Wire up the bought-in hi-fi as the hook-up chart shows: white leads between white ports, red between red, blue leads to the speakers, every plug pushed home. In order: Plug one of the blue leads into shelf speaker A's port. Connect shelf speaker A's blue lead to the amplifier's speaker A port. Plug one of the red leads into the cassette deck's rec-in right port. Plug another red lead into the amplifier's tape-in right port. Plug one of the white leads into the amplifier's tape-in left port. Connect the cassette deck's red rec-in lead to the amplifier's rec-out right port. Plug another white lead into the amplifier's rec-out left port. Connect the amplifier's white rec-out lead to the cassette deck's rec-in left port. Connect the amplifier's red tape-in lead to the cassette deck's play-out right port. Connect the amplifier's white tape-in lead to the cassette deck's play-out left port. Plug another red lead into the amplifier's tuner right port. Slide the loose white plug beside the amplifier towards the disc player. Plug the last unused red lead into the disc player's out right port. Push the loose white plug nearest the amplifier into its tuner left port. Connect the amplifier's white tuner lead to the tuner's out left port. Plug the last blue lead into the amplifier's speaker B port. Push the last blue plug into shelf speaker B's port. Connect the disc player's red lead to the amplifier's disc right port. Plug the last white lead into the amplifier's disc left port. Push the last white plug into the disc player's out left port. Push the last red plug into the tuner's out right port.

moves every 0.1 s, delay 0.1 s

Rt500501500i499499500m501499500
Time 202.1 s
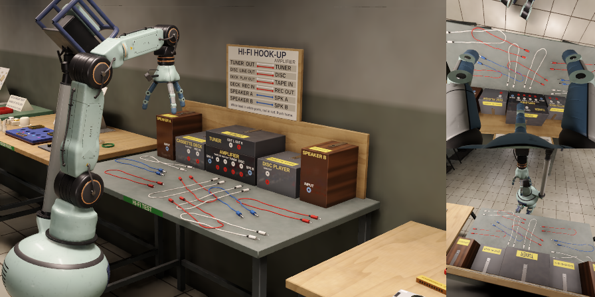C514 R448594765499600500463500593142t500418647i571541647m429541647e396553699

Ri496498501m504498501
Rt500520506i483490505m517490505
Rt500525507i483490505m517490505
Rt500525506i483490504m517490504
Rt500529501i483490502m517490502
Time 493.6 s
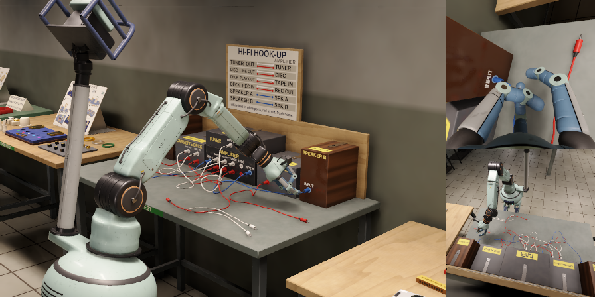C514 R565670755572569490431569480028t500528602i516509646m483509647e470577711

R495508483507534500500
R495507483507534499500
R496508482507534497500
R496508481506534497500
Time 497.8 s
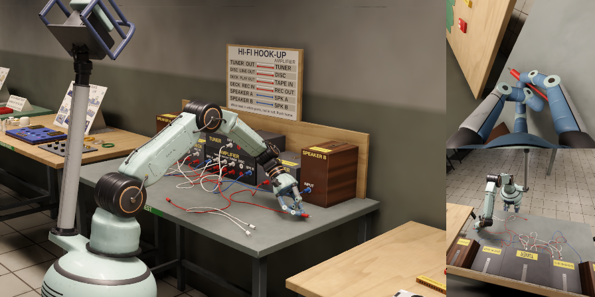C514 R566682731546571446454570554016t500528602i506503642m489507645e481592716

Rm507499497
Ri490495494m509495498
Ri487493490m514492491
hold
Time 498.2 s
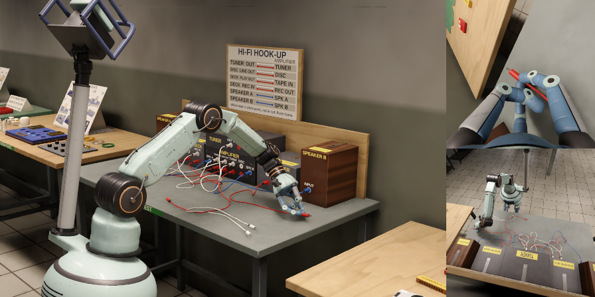C514 R566682731546571446454570554014t500528600i505500641m488504645e481592716

Rt500500501i486497490m514496491
Rm512500495
Rt500500502
Rt500500502m511501496
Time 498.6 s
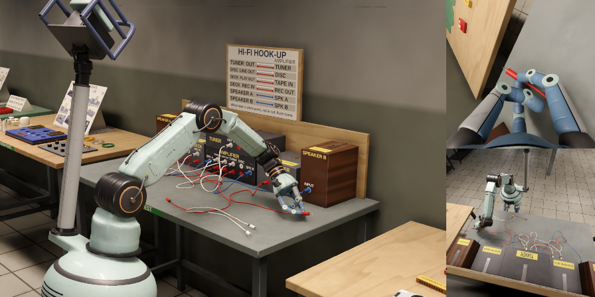C514 R566682731546571446454570554013t500528601i506498641m490501643e481592716

hold
hold
hold
R500494500
R499487502
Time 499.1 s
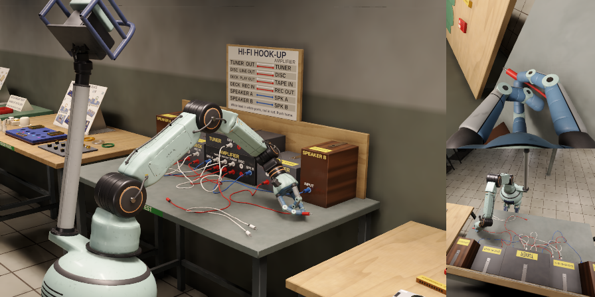C514 R566681731546571446454570554013t500528602i506498641m490501643e481592716

R492482511500499500500
R484480523
R477483534500499500500
R472488542500498500500
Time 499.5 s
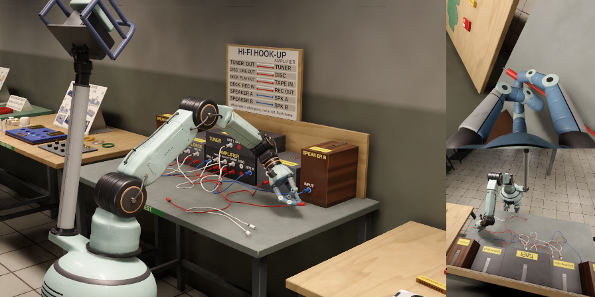C514 R560673740547571447453570554013t500528602i506498641m490501643e476589718

R469492545500496500500
R469493546500493500500
R469494545500490500500
R469495545500488500500
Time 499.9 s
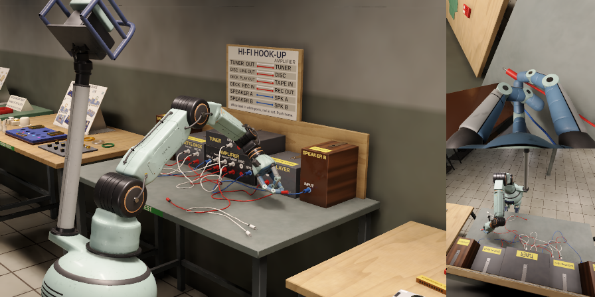C514 R547670760552571452448570548013t500528602i506498641m490501643e469590725

R468497545500485501500
R468499545500483501500
R469500545501481501500
R469501545501478501500
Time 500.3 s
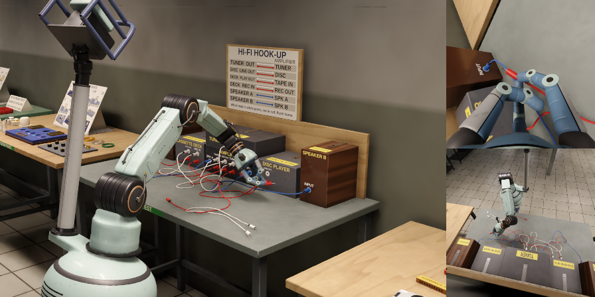C514 R533669781561572467437570534013t500528602i506498641m490501643e460589730

R469501545501475501500
R469502544501473501500
R470504543500470502500
R471507541500468502500
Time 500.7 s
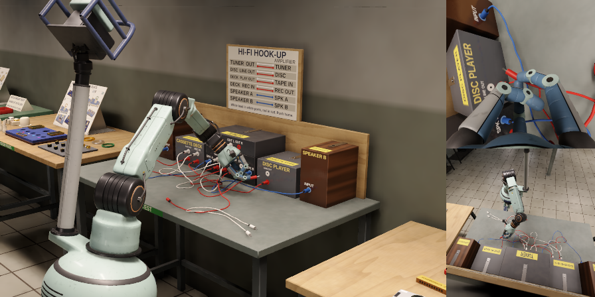C514 R520670801568573493427568506013t500528603i505498641m490501643e453586731

R473508540500466502500
R475508537500465502500
R477509535500465502500
R481509534500467502500
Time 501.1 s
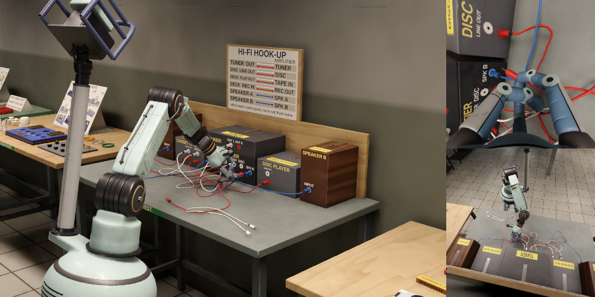C514 R508674818561575526432566469013t500528602i505498641m490502643e450583730

R494511532500474501500
R507513528500482501500
R512511519501491501500
R511506511
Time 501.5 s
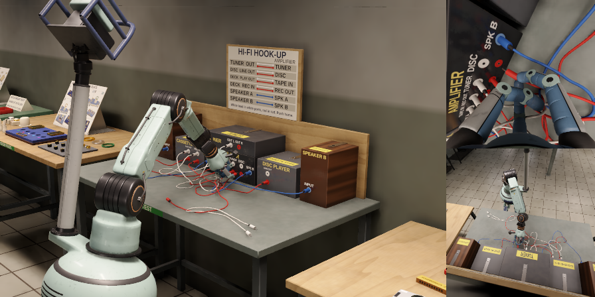C514 R508679831550576542442565451013t500528602i505498641m490502643e453588733

R507502504
R503501501500500500500
hold
hold
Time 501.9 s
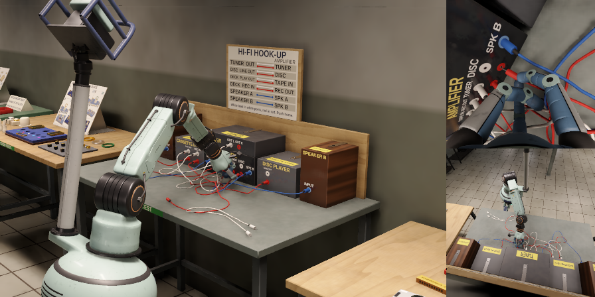C514 R510680832550576542442565451013t500528602i505499641m490502643e454590734

R502501503499502501500
R502501506497503502500
R501502507
R500503505
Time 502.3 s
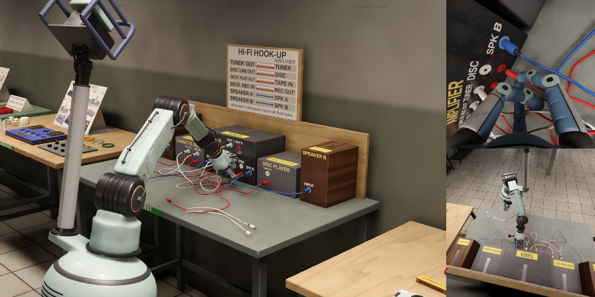C514 R510680834549578539440563451013t500528602i505499641m490502643e454593736

R500503503
R501503503
R501503504
R500502504
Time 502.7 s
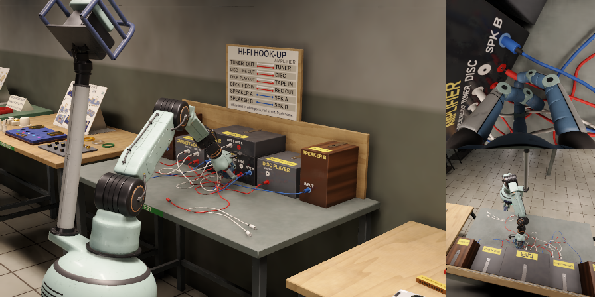C514 R511682835549578539440563451013t500528603i505499641m490502643e454595737

R499499504
R499496505
R500496504
hold
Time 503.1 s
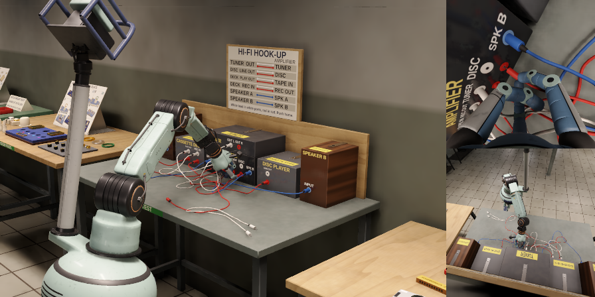C514 R510681837549578539440563451013t500528602i506500641m490502643e454596738

hold
hold
R504498504500499500500
R507496507
R509495508500498501500
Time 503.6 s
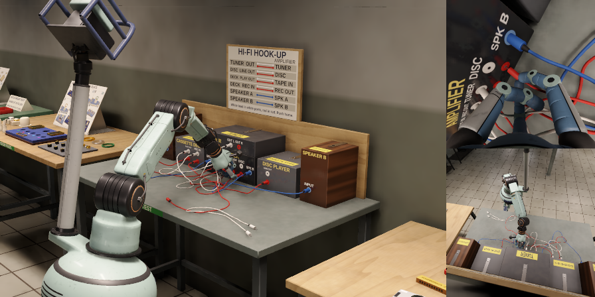C514 R511680837549578539440563450014t500528602i506503642m490504644e454597738

R510495510500497501500i485492489m511496494
R511496510t500500498
R511497510501498500500t500500497i486489489m511494494
R509499509
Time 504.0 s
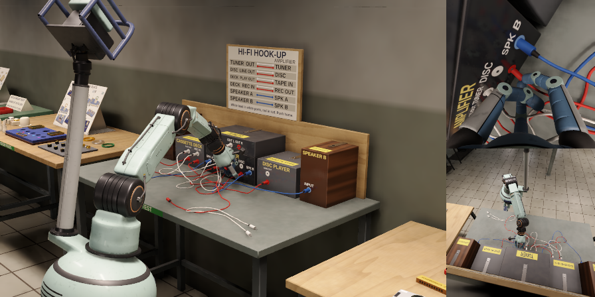C514 R513678840547579540441561448018t500528601i506507642m490508644e456599739

hold
R502503503
R499505500
R496506497
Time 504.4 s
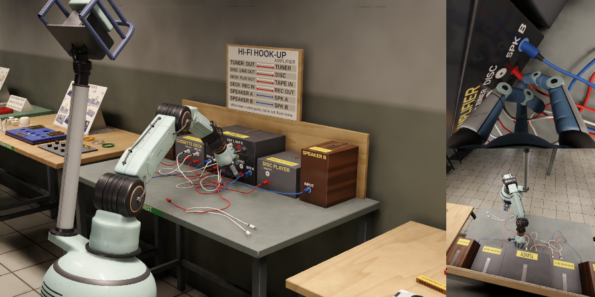C514 R513678840546579541441561447017t500528599i506507642m490507644e456598738

R495505496
R496504497t500500503i486495490m511499495
Ri486498491m511503496
Rt500500499i486499492
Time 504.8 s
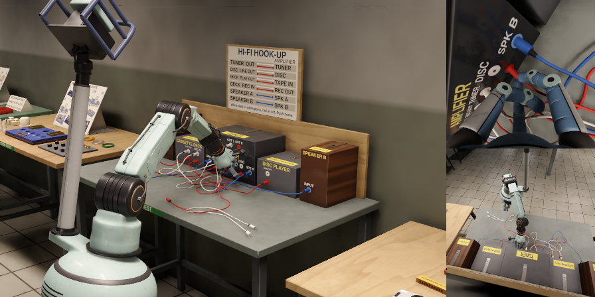C514 R512680838546578541441562448013t500528601i506500641m490500643e455596738

hold
Ri506504502m493504499
Ri507504500
Rt500500501m493504499
Ri507504499m492505500
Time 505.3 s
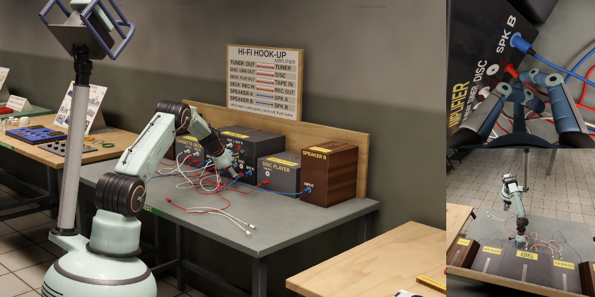C514 R511680838546579541441562448020t500528599i511503641m485503641e455596737

Rt500500502i508506504m496505503
Rt500500502i505505505m499505504
Rt500500502i501503504m503503503
Ri500502503m502502503
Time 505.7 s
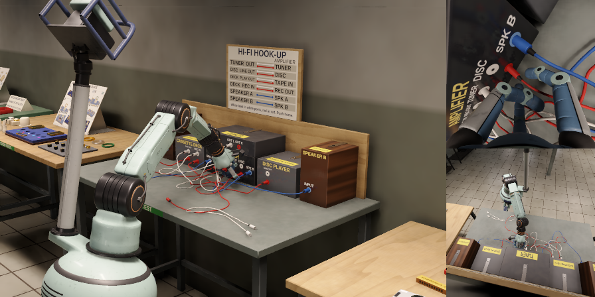C514 R511680838546579541441562448028t500528602i517508645m482508645e455596737

Rt500500498
Ri500501501
hold
Rm500501500
hold
R499499499t500500501
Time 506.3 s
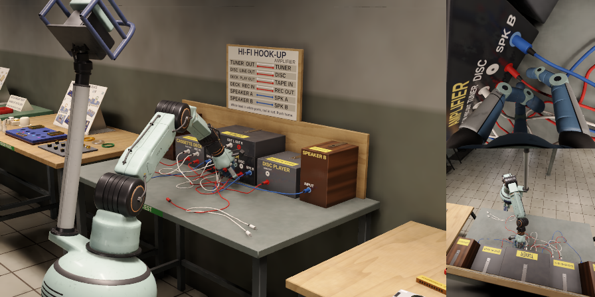C514 R511680838546579541441562448028t500528600i517510647m484509647e455596737

R497495497
R493490493t500500502
R488483484500503499500
R486479473500507499500
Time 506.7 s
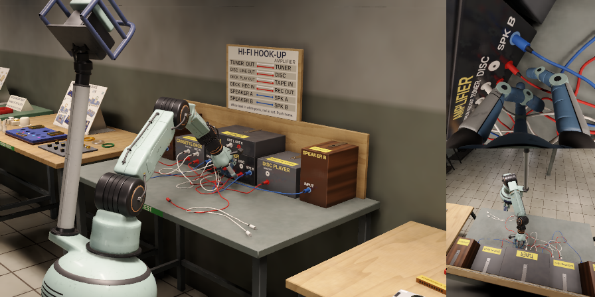C514 R508676834547578541441562449028t500528602i517510647m484509647e453590734

R493483458500515499500
R501490446501524499500
R505495442501528499500
R506496440500529499500
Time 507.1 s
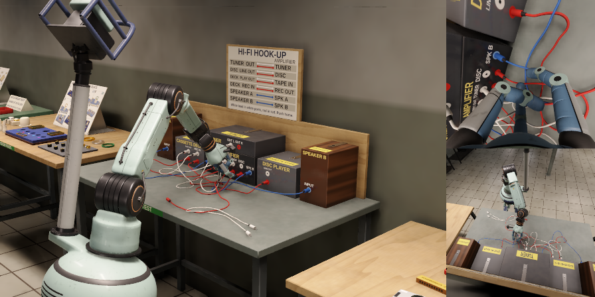C514 R507670813559577526429564470029t500528602i517510647m483510647e450578725

R506497438500530498500
R507499439500530498500
R507500439499531498500
R507500438499531499500
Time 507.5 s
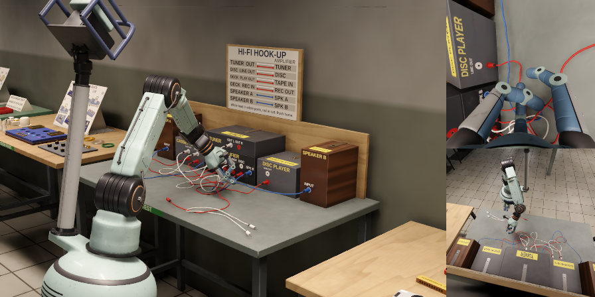C514 R510669785566575499425566503029t500528602i517510647m483510647e449571719

R507502438499531499500
R508504439498530498500
R507506440498530498500
R508507439498531499500
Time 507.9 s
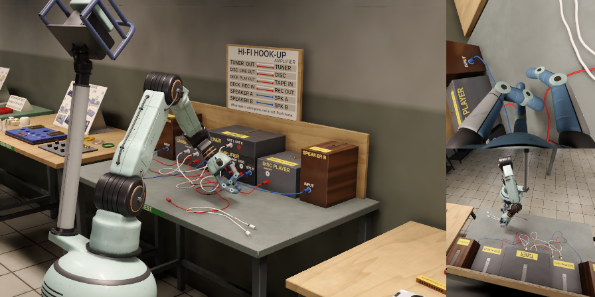C514 R513671758561573470435568534029t500528602i517510647m483510647e451569715

R508509439498530499500
R508510442498528499500
R507510450498525500500
R505509459498521500500
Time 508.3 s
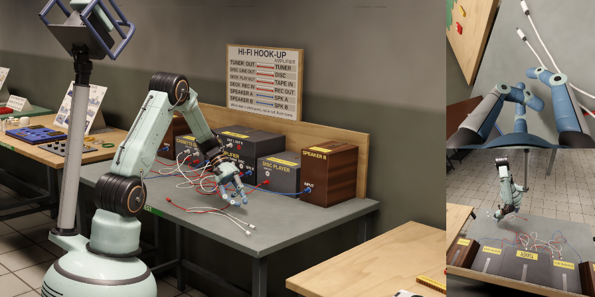C514 R515674733545572446454570555029t500528602i517510647m483510647e457570712

R504506472499514500500
R502504483499509500500
R501502492
hold
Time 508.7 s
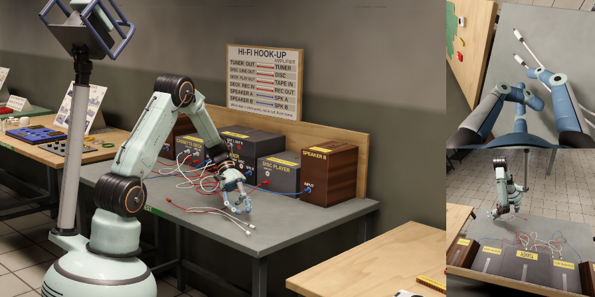C514 R516676724536571439463571560029t500528602i517510647m483510647e460570711

hold
hold
R502503497
R504506492
R507510484
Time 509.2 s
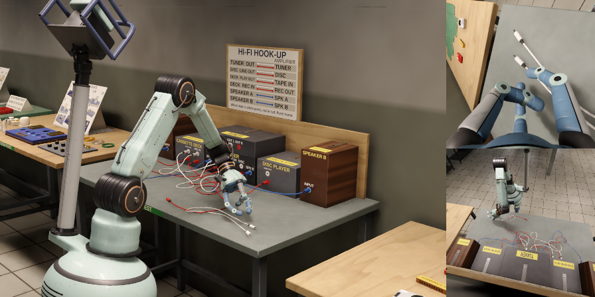C514 R517677722536571439463571560029t500528602i517510647m483510647e460571711

R510514480500500499500
R509516483
R505516490
R502513496
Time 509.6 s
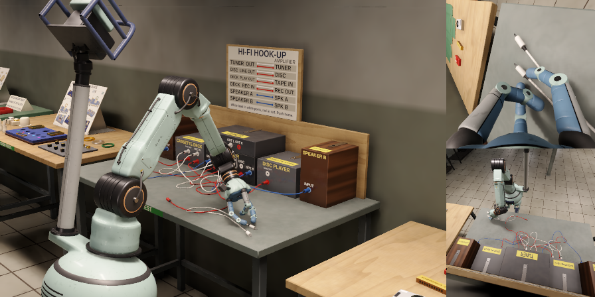C514 R520684715537570439464571560029t500528602i517510647m483510647e464572710

R501509498
R500506499i500502501
R501504499i500506502m500505502
Ri500510503m500509503
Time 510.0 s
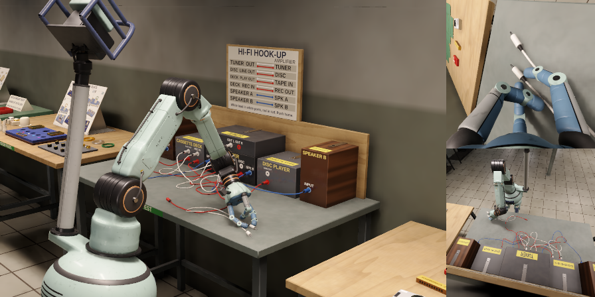C514 R520686715537570439464571560026t500528602i516505645m484506645e464573711

Ri500514503m500513503
Ri488504500m511503500
Ri483495492m516495492
Ri485495492
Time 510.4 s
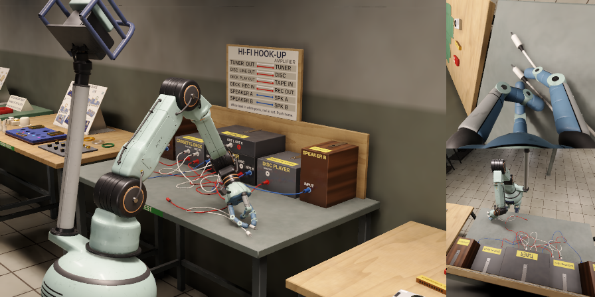C514 R520686715537570439464571560017t500528602i509505645m490505645e464573711

Ri493499496m507499496
Ri492502497m507501497
Ri491501496m508501496
Rt500500499m509500496
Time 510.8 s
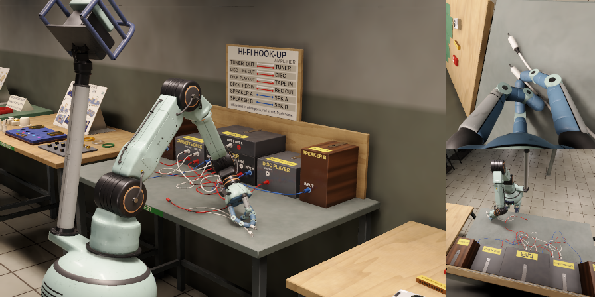C514 R521686715537570439464571560015t500528602i508503643m491504643e465574711

Rt500500498
hold
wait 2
R500496500
R500492500
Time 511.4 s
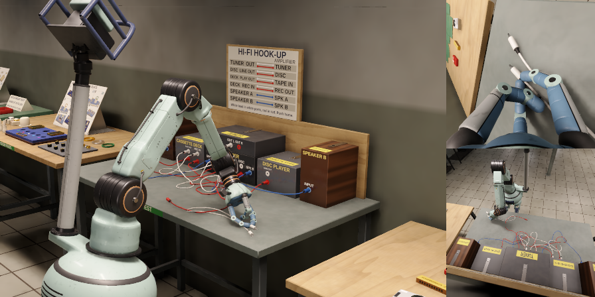C514 R521686715537570439464571560015t500528600i508503643m491504643e464573711

R500490500
R500490500
R500494500
hold
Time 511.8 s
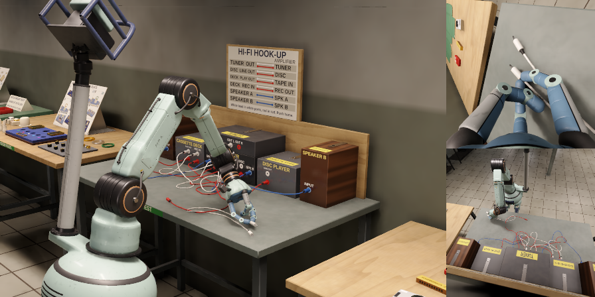C514 R521682715537570439464571560014t500528600i507504643m493504643e463571709

hold
Rt500499499i489494494m510494495
Ri486492490m514492490
Rt500499500
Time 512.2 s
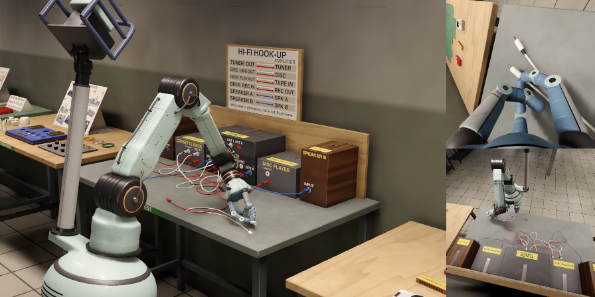C514 R521682715537570439464571560012t500528600i507502643m493502643e463571709

Rt500500501i486497491m514497491
Rm513500492
Rt500501502i486500492
Rt500501502
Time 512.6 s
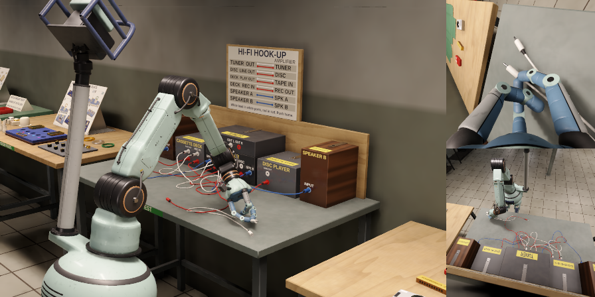C514 R521682715537570439464571560012t500528601i507499642m493499642e463571709

hold
hold
hold
R500493500
R499486503501498500500
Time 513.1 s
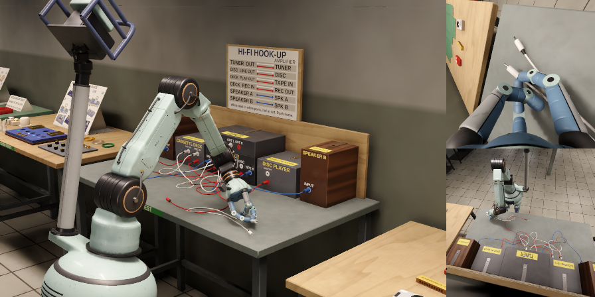C514 R521681715537570439464571560013t500529602i507500642m492500642e463571709

R497482514501493500500
R494480528500487501500
R491483542500481501500
R489488551501477501500
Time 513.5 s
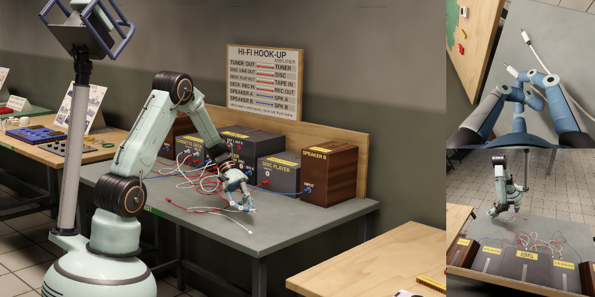C514 R519673726547571448453570553013t500529602i507500642m492500642e457567708

R489491555502475501500
R489492556502474502500
R489494556501474502500
R489496557501473502500
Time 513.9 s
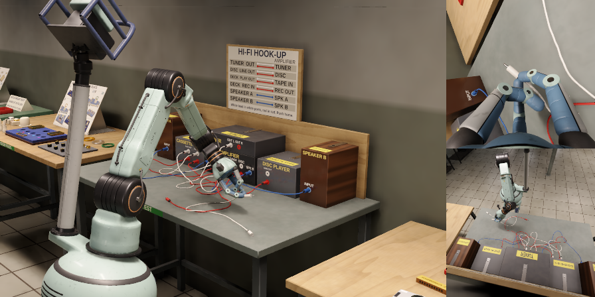C514 R514670751561573470434568533012t500528602i507500642m492500642e451566710

R489498556501473502500
R490499555501474502500
R490499556501474502500
R490499556501473502500
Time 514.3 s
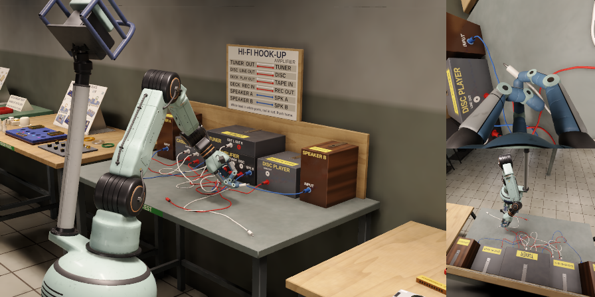C514 R510669777565576495424565505012t500529602i507500642m492500642e448568715

R490499556500473502500
R490499557500473502500
R490499557500473502500
R491497556500473502500
